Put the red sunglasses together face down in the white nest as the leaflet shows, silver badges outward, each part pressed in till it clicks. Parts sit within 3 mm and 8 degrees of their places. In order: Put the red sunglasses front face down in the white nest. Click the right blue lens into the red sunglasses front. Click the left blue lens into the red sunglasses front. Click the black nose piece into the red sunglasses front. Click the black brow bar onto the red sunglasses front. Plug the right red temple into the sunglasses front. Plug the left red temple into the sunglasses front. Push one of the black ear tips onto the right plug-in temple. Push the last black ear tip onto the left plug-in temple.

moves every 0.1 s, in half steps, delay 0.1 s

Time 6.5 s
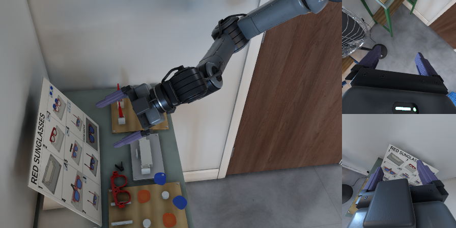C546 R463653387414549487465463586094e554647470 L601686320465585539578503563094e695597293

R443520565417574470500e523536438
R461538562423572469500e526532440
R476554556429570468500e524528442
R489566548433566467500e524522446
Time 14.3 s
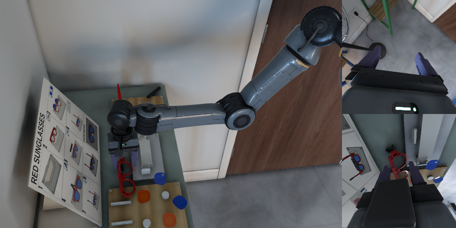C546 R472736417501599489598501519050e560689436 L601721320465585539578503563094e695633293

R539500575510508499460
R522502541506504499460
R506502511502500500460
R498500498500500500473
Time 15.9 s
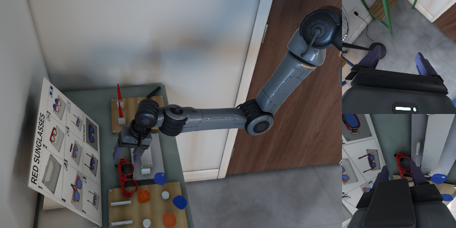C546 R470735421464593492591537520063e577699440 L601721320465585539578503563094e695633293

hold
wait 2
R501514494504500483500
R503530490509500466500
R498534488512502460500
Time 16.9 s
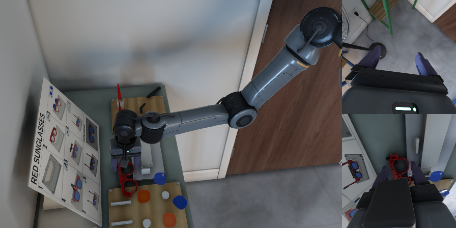C546 R471745418496600501598503522063e560689438 L601721320465585539578503563094e695633293

R500504500500500498500
hold
hold
R500500500500500500460
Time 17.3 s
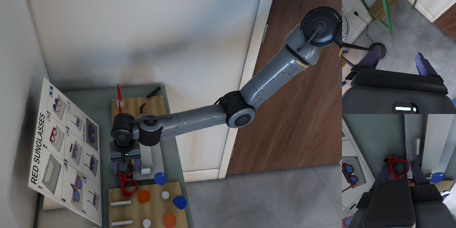C546 R471747418498600502598502521063e559689437 L601721320465585539578503563094e695633293

R500500500500500500460
R500500500500500500460
hold
R500500500500500500460
R500500500500500500490
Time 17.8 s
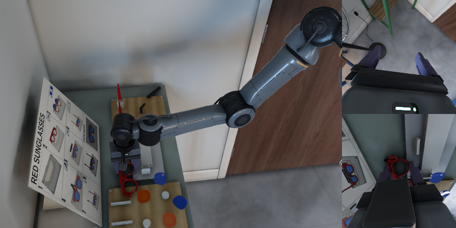C546 R471747418498600502598502521053e559689437 L601721320465585539578503563094e695633293

R500500500500500500490
R500500500500500500490
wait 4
R502480502
R505458509500502500500
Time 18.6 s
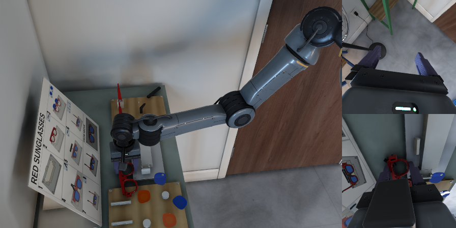C546 R471746418498600502598502521053e560689438 L601721320465585539578503563094e695633293

R516448530500504500500
R529450548498506498500
R540468565497508496500
R543486573499508496500
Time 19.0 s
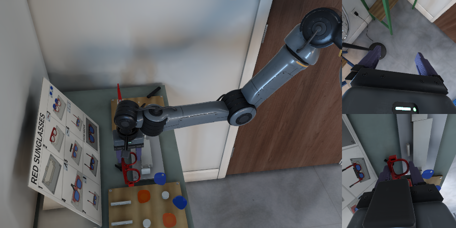C546 R475735426498600501598502518053e564693445 L601721320465585539578503563094e695633293

R543502573500508498500
R538514565500508498500
R527520547500506498500
R516520526
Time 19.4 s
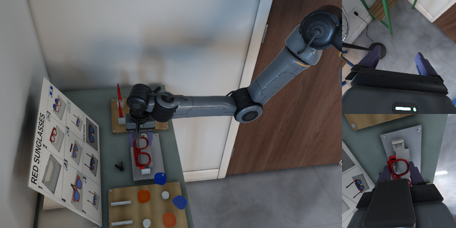C546 R484736441500600500599500512053e572697452 L601721320465585539578503563094e695633293

R508512511
hold
hold
hold
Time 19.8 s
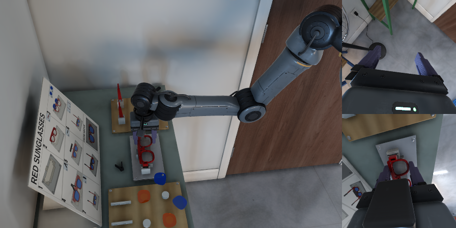C546 R486738443500600500599500511053e573698452 L601721320465585539578503563094e695633293

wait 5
R500502500
R500508500498500498500
R500510498
R498510498
R500510500
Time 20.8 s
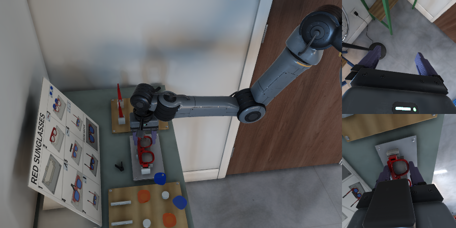C546 R486740443501600499599499511053e573698451 L601721320465585539578503563094e695633293

R500510500
R500512500
R502512500
R502510502
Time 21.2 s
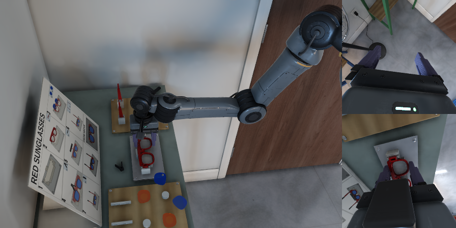C546 R486742443501600499599500512053e574698451 L601721320465585539578503563094e695633293

R500500500
hold
hold
hold
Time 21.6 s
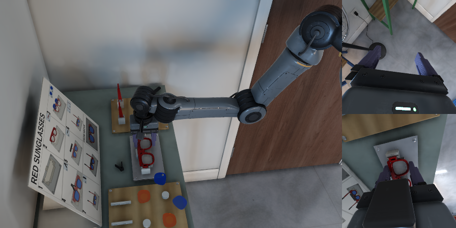C546 R486742443501600499599500511053e574698451 L601721320465585539578503563094e695633293

hold
hold
R500500500500500500511
hold
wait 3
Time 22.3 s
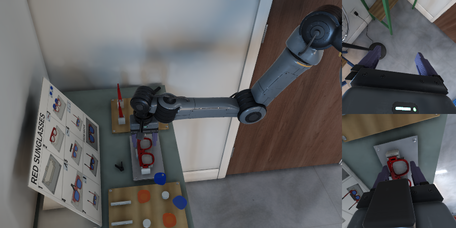C546 R486742443501600499599499512064e574698451 L601721320465585539578503563094e695633293

hold
R502478498500498502500
R505458491500496502500
R514466472499490506500
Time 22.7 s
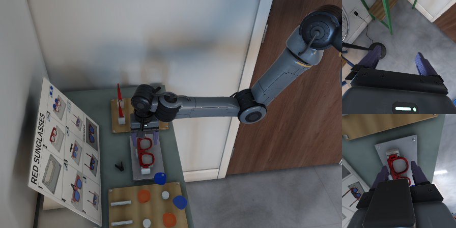C546 R486737442499600499599501513064e574698452 L601721320465585539578503563094e695632293

R527484448497480510483
R542498427498472512500
R548502414496468515500
R549504408496466517500
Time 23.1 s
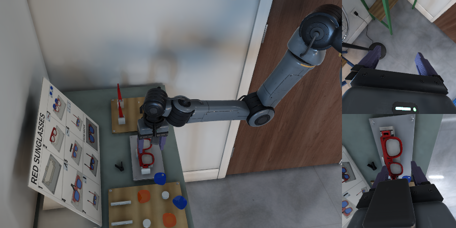C546 R493735430492600497595509529064e581701451 L601721320465585539578503563094e695633293

R549504406496466517500
R549504408496466517500
R549504408496466517500
R546502414496468517500
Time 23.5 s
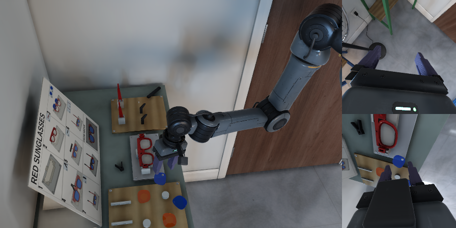C546 R505736407479597490580523555047e596705448 L601721320465585539578503563094e695632293

R541502423496472515500
R530502443495480511500
R519500463497486507500
R510500482
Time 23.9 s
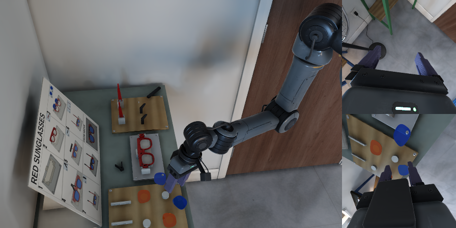C546 R513736393472595484568531567047e602705448 L601721320465585539578503563094e695632293

hold
hold
hold
hold
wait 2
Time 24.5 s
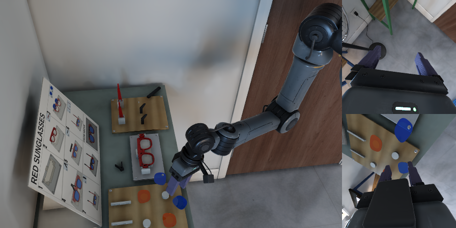C546 R513736393472595483567531567047e602705448 L601721320465585539578503563094e695633293

R503516495508500487500
R506530489516500471500
R506536487519500467500
R508536489519500467500
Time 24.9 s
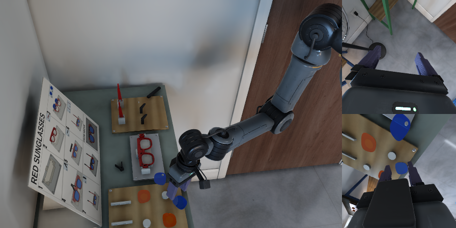C546 R514741391486599491571517569047e596705446 L601721320465585539578503563094e695633293

R509534493513500478500
R504526497505500489500
R502516500501500496500
hold
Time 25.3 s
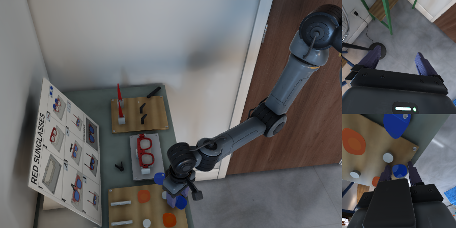C546 R515747390500600499572500570047e589703441 L601721320465585539578503563094e695632293

hold
hold
R500502500500500500496
hold
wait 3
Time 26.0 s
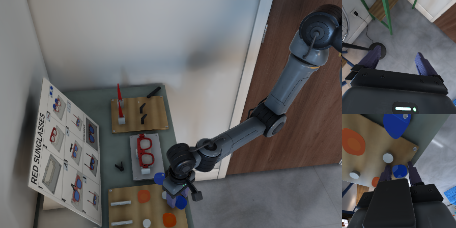C546 R515747390500600500572500570043e588703441 L601721320465585539578503563094e695633293

R502502500500500500496
hold
R502502500500500500496
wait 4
R497480507500502500500
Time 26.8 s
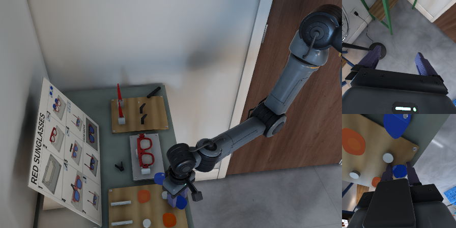C546 R515747390500600500572500570040e588703441 L601721320465585539578503563094e695633293

R492456517500506500500
R476450542500512500500
R465456566500520500500
R459462581500526500500
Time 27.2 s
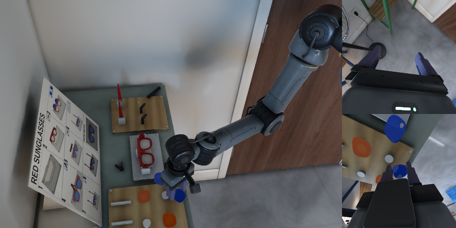C546 R511739397500600500577500564040e585702444 L601721320465585539578503563094e695633293

R456472587500526500500
R452482590500528500500
R453490592500530500500
R453496594502528500500
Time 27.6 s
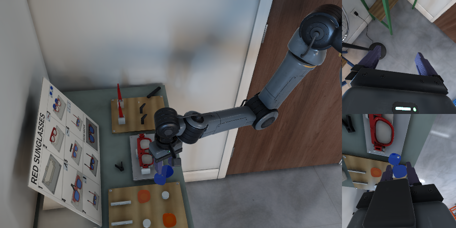C546 R501733416500600499589500546040e581701449 L601721320465585539578503563094e695633293

R453500592502528500500
R452500590500528502500
R454500587500528502500
R462502572502522500500
